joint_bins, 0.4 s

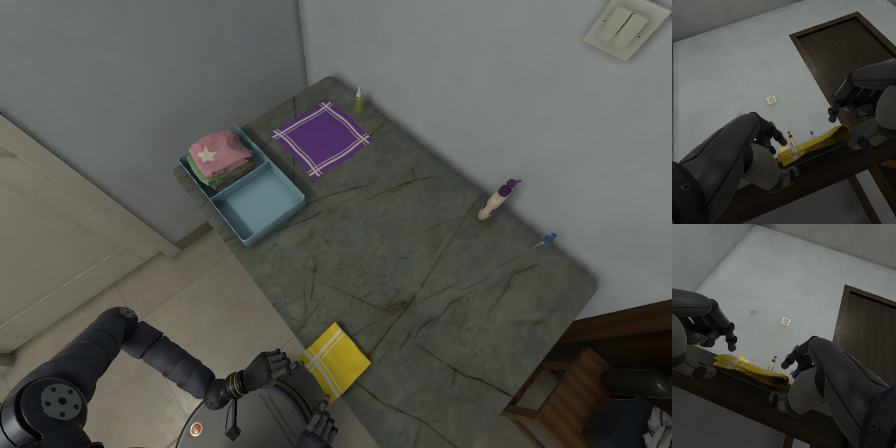R joints 31 37 -107 108 -89 -85 125, 386 -42 2, 86 39 -34, 37 0 93, 25, tips 15 19 124, 15 74 126, 7 44 74, -10 40 66, -21 39 59. L joints 7 41 -78 109 -103 -66 130, 385 65 -2, 85 -39 -35, -39 0 -92, 22, tips 15 -21 124, 15 -73 125, 6 -43 74, -10 -40 66, -21 -39 60. Torso joints 602. Base. Camera 469 -21 876, 27 35 -90, 76 -65 -2

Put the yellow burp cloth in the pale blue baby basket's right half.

132 128 132 126 134 134 131 67 128 128 128 128 128 128 128 128 128 128 128 128 128 128 128 134 127 131 124 131 132 131 59 128 128 128 128 128 128 128 128 128 128 128 128 128 128 128 128 128 128 128
